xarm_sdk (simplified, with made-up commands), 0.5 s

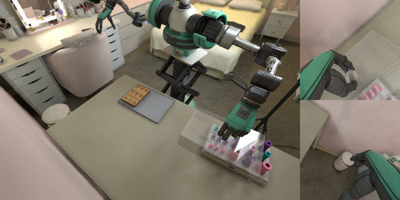R 382 -404 307, 0 0 -100, 100 0 0, 96, tips 15 -12 123, 21 106 124, 4 106 125, -13 107 122, -28 104 102. L 422 589 226, -1 -1 -100, -99 -16 1, 21, tips 15 -28 124, 23 -65 124, 6 -63 124, -10 -43 56, -22 -42 50. Base. Camera 823 643 719, -42 -54 -73, -78 63 -2
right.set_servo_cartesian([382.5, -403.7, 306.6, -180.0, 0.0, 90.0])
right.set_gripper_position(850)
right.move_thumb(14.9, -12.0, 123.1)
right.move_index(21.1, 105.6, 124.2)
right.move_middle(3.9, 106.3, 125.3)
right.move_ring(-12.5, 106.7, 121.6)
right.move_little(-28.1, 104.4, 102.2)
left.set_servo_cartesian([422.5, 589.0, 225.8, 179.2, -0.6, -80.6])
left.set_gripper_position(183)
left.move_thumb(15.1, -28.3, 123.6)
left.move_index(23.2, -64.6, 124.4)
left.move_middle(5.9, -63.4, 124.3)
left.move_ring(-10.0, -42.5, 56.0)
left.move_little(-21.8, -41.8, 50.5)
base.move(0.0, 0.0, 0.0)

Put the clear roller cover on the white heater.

right.set_servo_cartesian([382.3, -404.4, 306.4, -180.0, 0.0, 90.0])
left.set_servo_cartesian([333.1, 645.4, 227.3, 178.8, -0.6, -78.5])
left.set_gripper_position(51)
left.move_thumb(15.3, -41.3, 120.6)
left.move_index(22.3, -57.9, 122.6)
left.move_middle(5.4, -57.5, 122.0)
left.move_ring(-10.5, -42.0, 56.6)
left.move_little(-21.0, -41.0, 51.1)
